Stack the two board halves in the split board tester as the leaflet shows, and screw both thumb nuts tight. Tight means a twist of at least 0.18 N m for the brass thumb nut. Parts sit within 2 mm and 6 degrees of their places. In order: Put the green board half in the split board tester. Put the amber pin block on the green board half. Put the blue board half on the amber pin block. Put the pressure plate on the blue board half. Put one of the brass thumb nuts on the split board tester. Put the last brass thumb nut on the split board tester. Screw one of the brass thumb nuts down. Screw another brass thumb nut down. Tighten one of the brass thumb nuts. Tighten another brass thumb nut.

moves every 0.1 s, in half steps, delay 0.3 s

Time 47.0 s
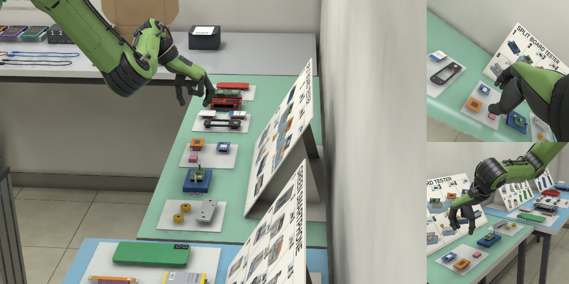C525 R483679706505600504599496489048t515515625i524577625m506578626r490540566e449633636

hold
hold
R500502500
R500512500e500512500
R500528500e500528500
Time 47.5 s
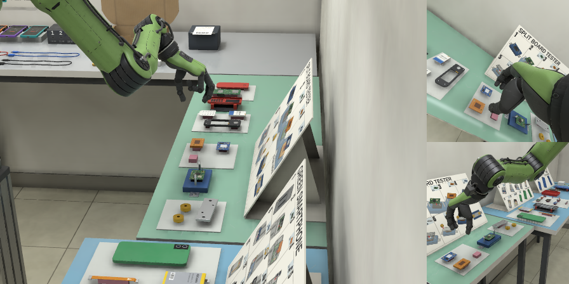C525 R483678708504600504599497488046t515516624i524577625m506577625r490540566e449634639

R500542500e500540500
R500552500e497546501
R500554500e497548501
R497550501e497546501
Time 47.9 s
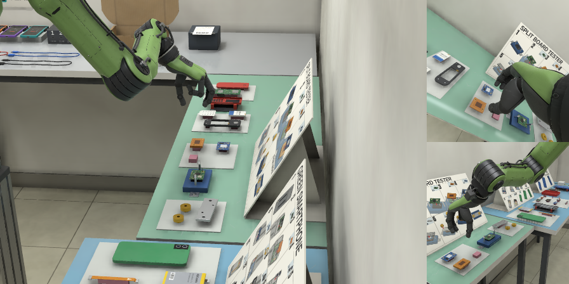C525 R483682708504600504599496488046t515516625i524577625m506578625r490540566e449637639

R497544501e499544502
R499544502e500544500
R500544500e500544500
R500544500e500544500
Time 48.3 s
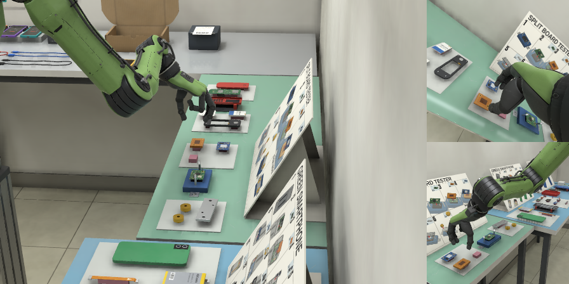C525 R483693708503600504599497489046t515516625i524577625m506578625r490540566e448647639

R500536500e502542501
R499524502e503532504
hold
hold
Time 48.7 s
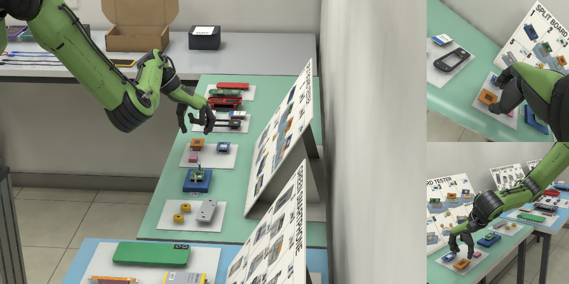C525 R483703708504600504599497488046t515516625i524577625m506578625r490540566e448657639

hold
hold
R504516500499500502500
R510530503501500503500
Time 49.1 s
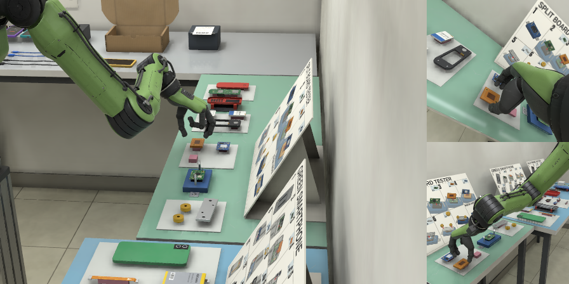C525 R483704708504600504599496488046t515516625i524577625m506578625r490540566e449661639

R507534504501500503500
R504528502501500503500
R500516500
R500506500500500500500
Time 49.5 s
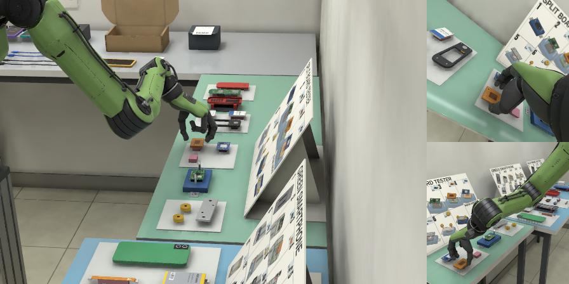C525 R484709709503600504599498488046t515516625i524577625m506578625r490540566e448661640

hold
Rt500505500i500496500m500496500
Ri500495500m500495500
Rt500505500i500495500m500495500
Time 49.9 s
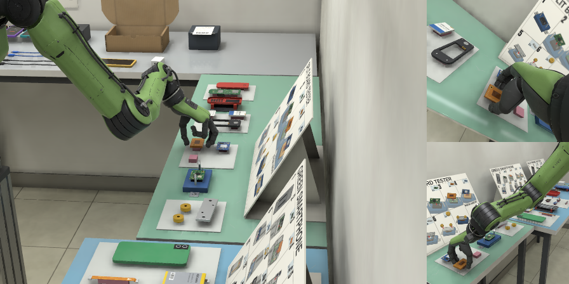C525 R484712709501600504599499489046t515516625i524577625m506578625r490540566e447662640

Rt500505500i500495500m500495500
Rt500505500i500495500m500495500
Rt500501500i500495500m500495500
Rt500503499i500499500m500499499
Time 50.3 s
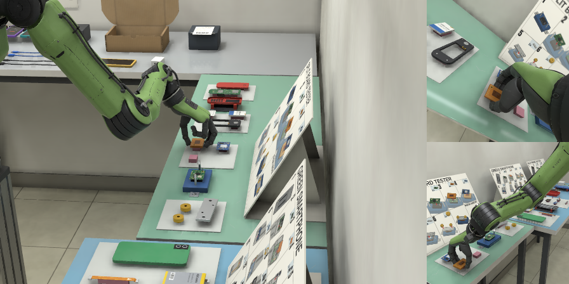C525 R484712709501600504599499489036t515521625i524572625m506573625r490540566e447662640

Rt501508498i499498499m500498498r500500498
Rt501512498i499498499m500498499r500500497
Rt501510498i499496499m500496499
R498498499r500500497
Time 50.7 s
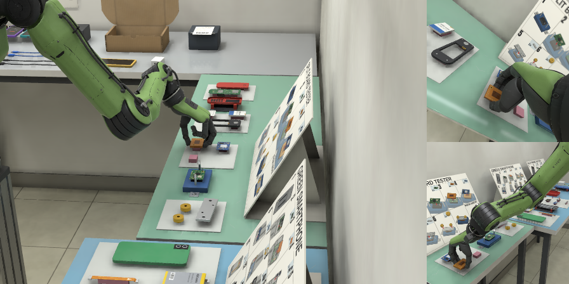C525 R485712709501600504599499489033t515521625i524570626m506570625r490540566e447662640

R498492499i500495499m500495499r500500497
R499486502t500508499
R499480502499500497500r500500497
R500476500
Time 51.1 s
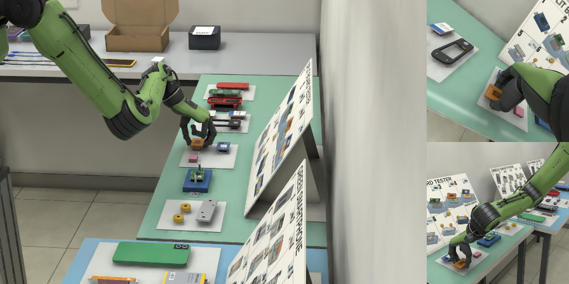C525 R484711709501600504599499489032t516524624i523571625m506571625r490540563e447662640

R500476500499500497500t500509498r500501497
R500478500
R500488500501500498500
R500496500r500501498
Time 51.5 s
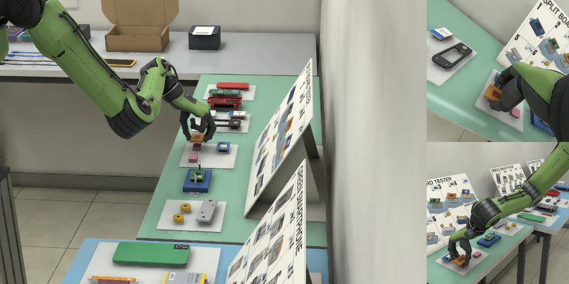C525 R484707709503600504599497488032t515523625i524570625m506570625r490540559e448661640

hold
hold
R500496500
R500486500e500488500
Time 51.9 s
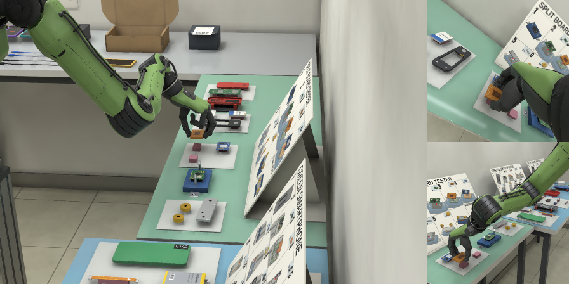C525 R485705709504600504599496488032t515523624i524570625m506570625r490542557e449661640

R500472500e499472502
R500460500e500460500
R498450499e502456501
R498442499e504452502
R500448500e502454501
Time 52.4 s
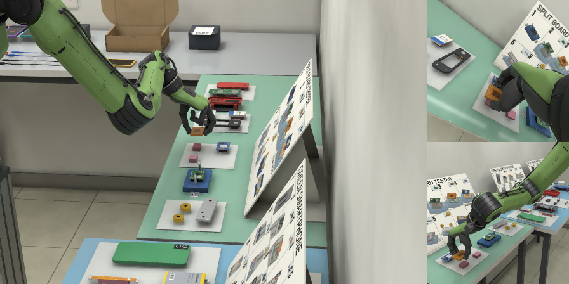C525 R485702709504600504599496488032t515523624i524570625m506570625r490542556e449658640

R500454500e502456501
R500454500e500456500
R501452498e502456501
R501454498e500456500
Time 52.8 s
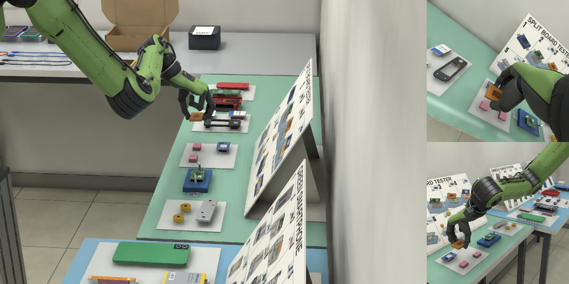C525 R484692709505600504599496488032t515523624i524570625m506570625r490542556e449648640

R501454498e500456500
R500454500e500456500
R500458500e500456500
R500466500e498458499
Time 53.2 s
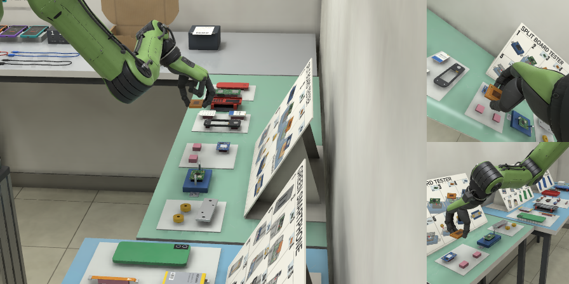C525 R484682709505600504599496488032t515523624i524570625m506570625r490542556e449638640

R500478500e498470499
hold
hold
R499506488
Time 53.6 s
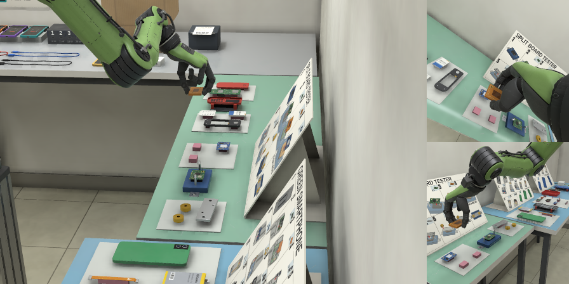C525 R485671709505600504599496488032t515523624i524570625m506570625r490542556e449628640

R499514475499500497500
R498522459499500497500
R498530445500502496500
R500538433500502496500
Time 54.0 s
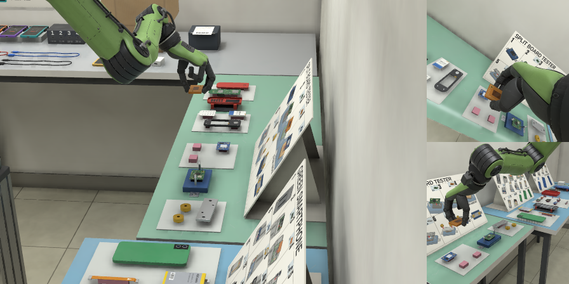C525 R485671708504600504599496488032t515523624i524570625m506570625r490542556e449626639

R501544422497500496500
R501550418
R500550415498502499500
R501550413
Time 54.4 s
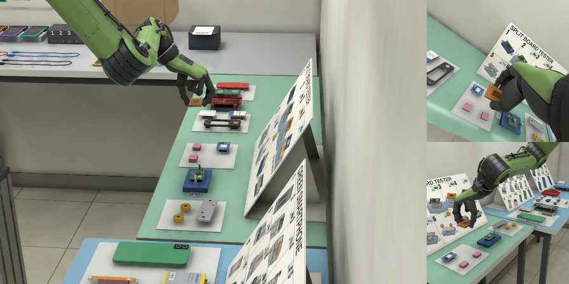C525 R485678697507600504599493488032t515523624i524570625m506570625r490542556e450623628

R502550416501502503500
R500548420
R498544423500502504500
R498536436500500504500
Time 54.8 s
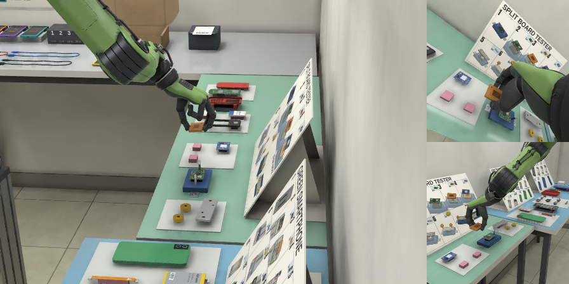C525 R485688678508600502599492487032t515523624i524570625m506570625r490542556e451617615

R501530449498500504500
R501526467498500504500
R500526478500502504500t502508498r500501500
R499524488
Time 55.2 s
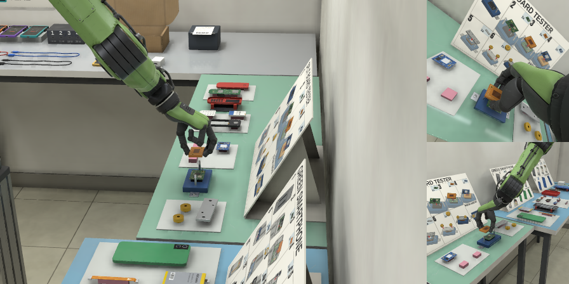C525 R485698662505600503599495486032t515523624i524570625m506570625r490542556e450611606

R498522495501500503500
R498514499
hold
R500498500500500500500
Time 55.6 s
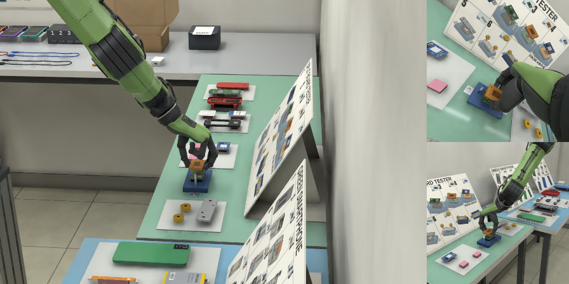C525 R485704657502600503599498486032t516523624i524570625m506570625r490543556e448612604

R500498500t499509498
hold
hold
R502500501500498500500
R503502499500496500500
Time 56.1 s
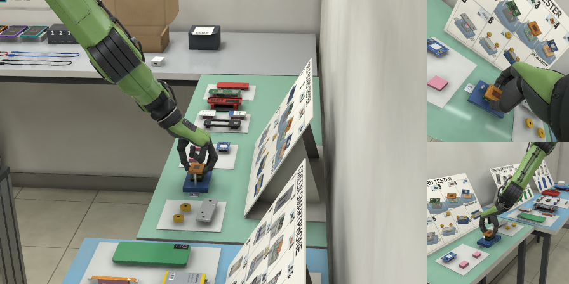C525 R485705656501600503599499486032t516523624i524570625m506570625r490543556e448613604

R504504497500496500500
R501504498
R500504500500498500500
R499504502
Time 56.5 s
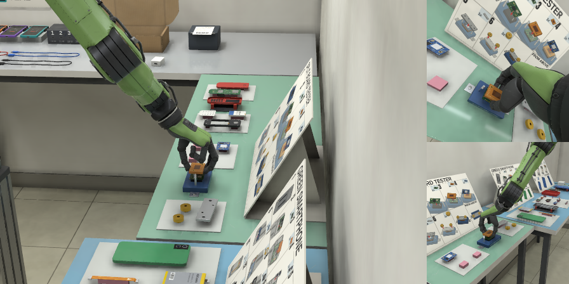C525 R486706656501600503599499487032t515523624i524570625m506570625r490543556e448613604

R500504500500500500500
hold
R500502500
R500502500500500500500
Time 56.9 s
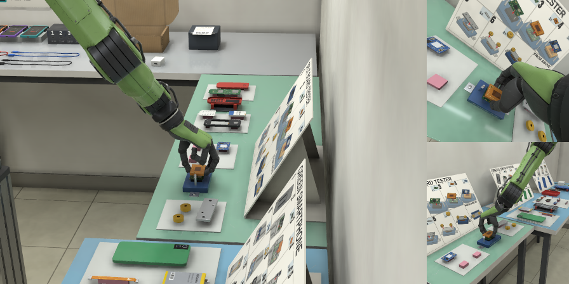C525 R486707656501600503599500489032t515523624i524570625m506570625r490543556e448613604

R500504500t501508499
R500506500
R500508500
R500508500502500501500
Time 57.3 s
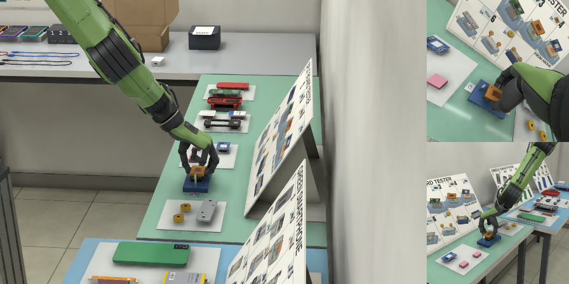C525 R486707656500600503599500489032t515523624i524570625m506570625r490543556e447614605

R500506500
R500504500500500500500
R500504500
hold
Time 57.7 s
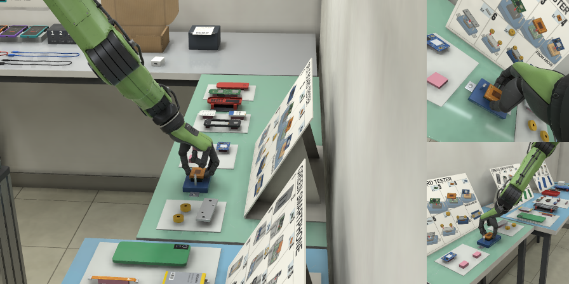C525 R486709656500600503599501488032t516522624i524570625m506570625r490543556e446615605

hold
R500500500
hold
hold
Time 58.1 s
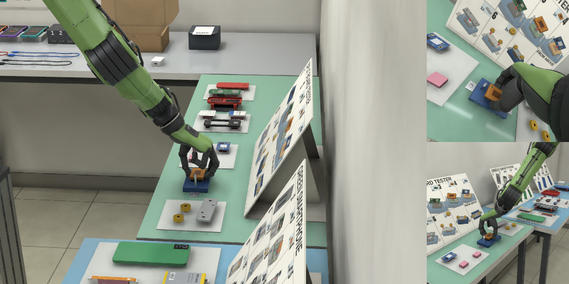C525 R486709656499600503599501488032t516523624i524569625m506570625r490543556e446615605

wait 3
Rt500505499i500498500m500498499
Rt500501500i500499500m500499500
Rt500499500i500501500m500501500
Rt500497500i500503500m500503500
Rt500496500i500504500m500504500
Rt500496500i500504500m500505500
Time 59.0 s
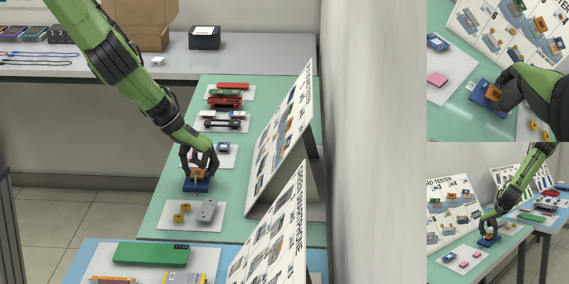C525 R486709656499600503599501488033t515522624i524570625m506570625r490543556e446615605

Rt500498500i500503500m500504500r500499504
Ri500502500r500498506
Rr500497507
Ri500501500r500499505
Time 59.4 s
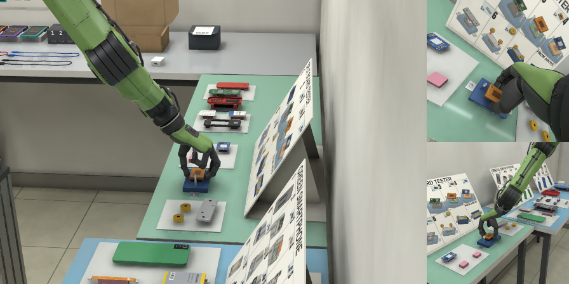C525 R486709656499600503599501488042t515518624i524574625m506575625r490543556e446615605

Rr500499504
R500498500
R500494500
R498486499
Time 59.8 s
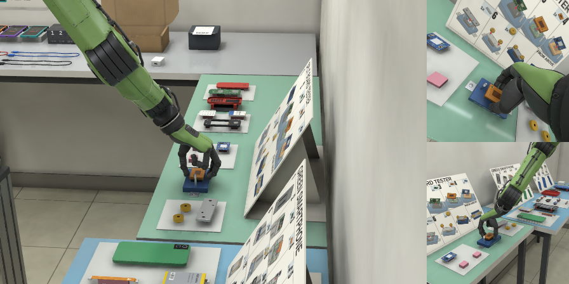C525 R486709656499600503599501488044t515517624i524576625m506576625r490540564e446615605

R499478502499500497500
R501472507500500496500
R503472513
R504478515502500496500
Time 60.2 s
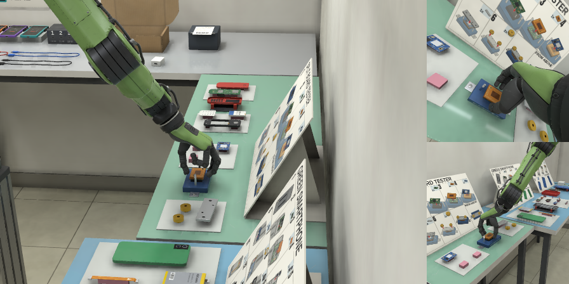C525 R486707656500600503599500488044t515517624i524576625m506576625r490540566e447614605

R504486513
R503494508
hold
R500500500
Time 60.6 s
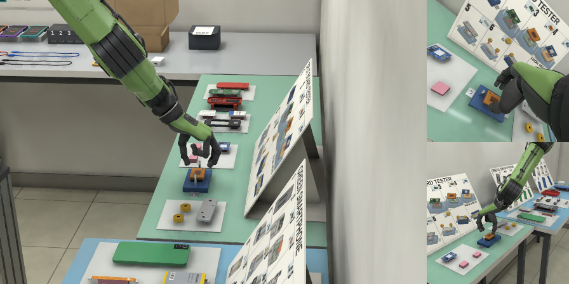C525 R487702659503600504599497488044t515517624i524576625m506576625r490540566e450611604

hold
Rt500499500i500501500
Rt499494501i498508502m499490495
Rt499484501i495518501m499478482
Rt500476500i495525499m499470463
Rt501477498i494521497m501478460
Ri495511497m501490470
